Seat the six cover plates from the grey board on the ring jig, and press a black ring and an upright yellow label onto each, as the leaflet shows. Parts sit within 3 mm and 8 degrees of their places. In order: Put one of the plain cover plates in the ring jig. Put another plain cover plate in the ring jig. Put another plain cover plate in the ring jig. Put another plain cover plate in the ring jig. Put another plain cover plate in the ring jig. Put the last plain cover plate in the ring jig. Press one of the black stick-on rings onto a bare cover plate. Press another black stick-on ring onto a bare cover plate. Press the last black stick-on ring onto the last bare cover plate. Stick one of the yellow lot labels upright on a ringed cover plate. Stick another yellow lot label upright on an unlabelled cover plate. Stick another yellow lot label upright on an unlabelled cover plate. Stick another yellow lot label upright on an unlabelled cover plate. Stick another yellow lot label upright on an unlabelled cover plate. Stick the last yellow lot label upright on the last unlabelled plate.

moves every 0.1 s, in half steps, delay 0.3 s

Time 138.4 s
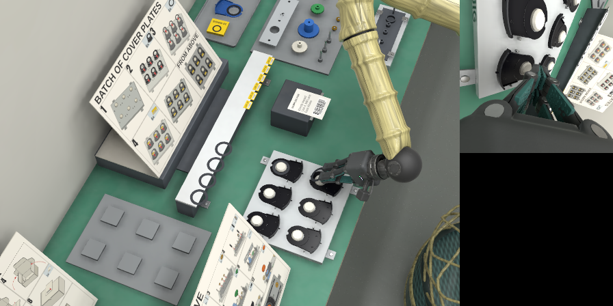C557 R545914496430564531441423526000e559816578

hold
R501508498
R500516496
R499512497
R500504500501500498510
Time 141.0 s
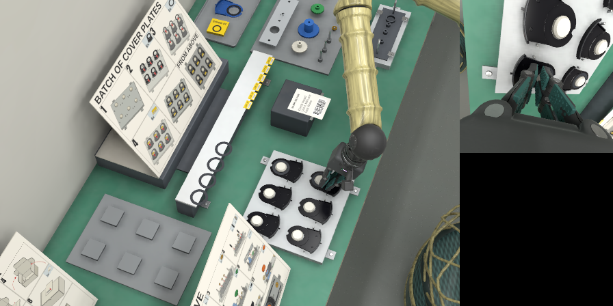C557 R546921495469594513414466537008e568821599

R500494500
R492490502500500500513
R488488504
R490490505500500500525
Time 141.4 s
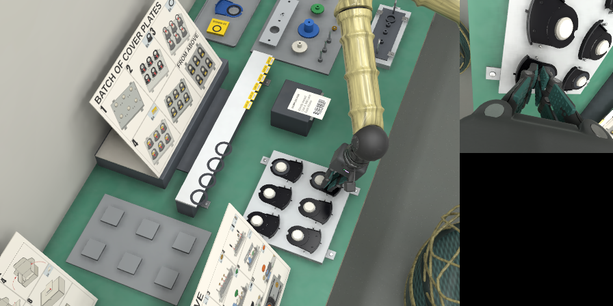C557 R548921495469594514414466537008e567821599

R493494503
hold
hold
hold
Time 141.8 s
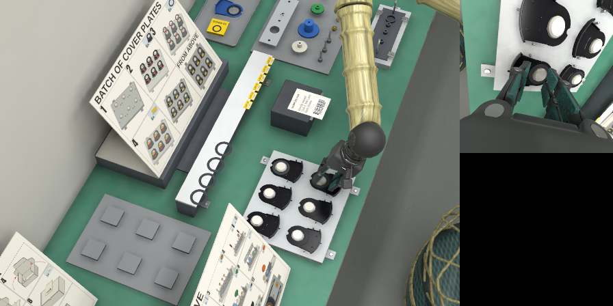C557 R545918496469594514414466537035e569820600

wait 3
R490500505
R479500510
R483500508
R493504503
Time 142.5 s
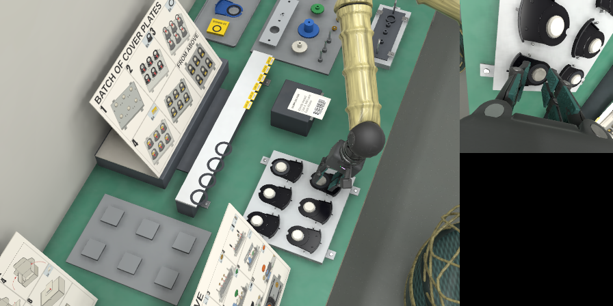C557 R545918496469594514414466537034e569820600

R501512498
R502518497
R501516498
hold
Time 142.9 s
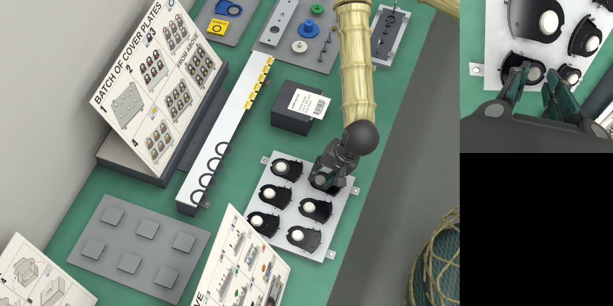C557 R542919497469594514414466537034e569820601

hold
hold
R496510502
hold
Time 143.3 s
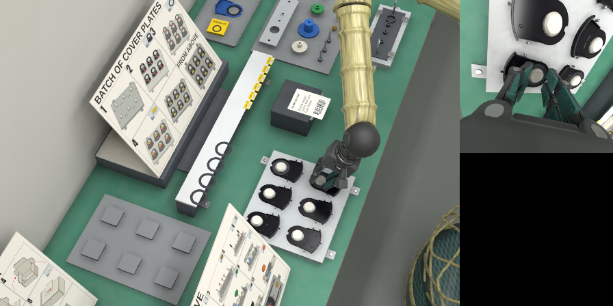C557 R543920497469594513414466537033e569821600

R496506502
R493490503
R484472506502502504500e506488506
R454458513509502520500e503474495
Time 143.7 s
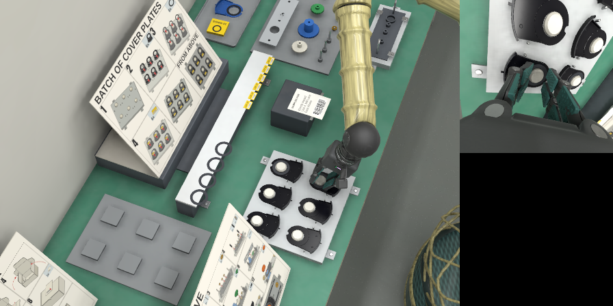C557 R543920497469594513414467537033e569821601

R419454520516500538500e497466482
R396456526520500546500e494468475
R386458530523500550490e490474470
R384458530523500553500
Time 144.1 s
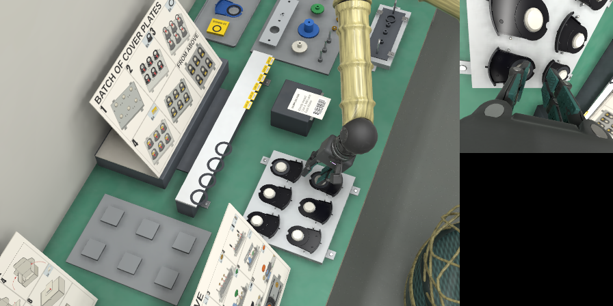C557 R536914499460590517418457536034e570818601

R384460530523500553486
R387460528522500552500
R397462525519500548500
R423470520515500536500e487504475
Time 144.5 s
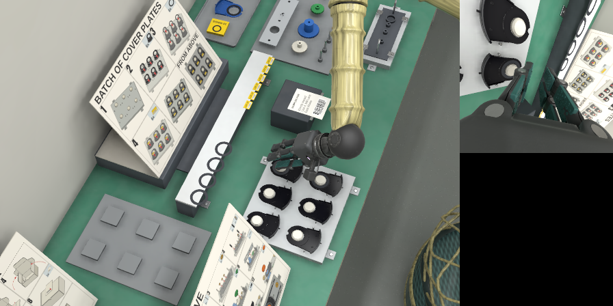C557 R511905506431566530439425527021e568812595

R452480512511500524500
R475490506506500513500
R489496502503500507500
hold
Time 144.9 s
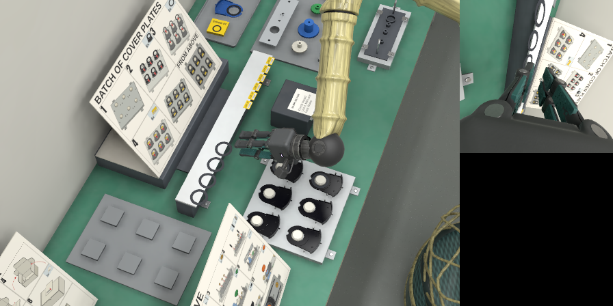C557 R492898511416539537464408516020e565811588

hold
hold
hold
hold
R500514500
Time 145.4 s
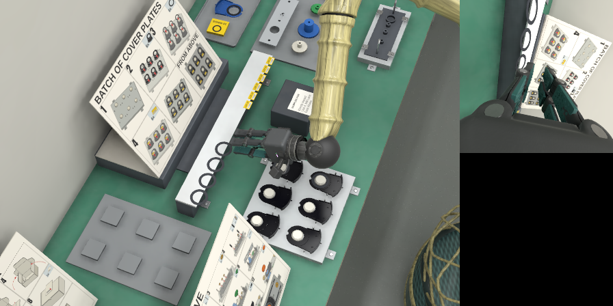C557 R489898512414535538468406514020e564811587

R500532500
R498544499
R496548500501498503500
R492538502
R487524506500500500500
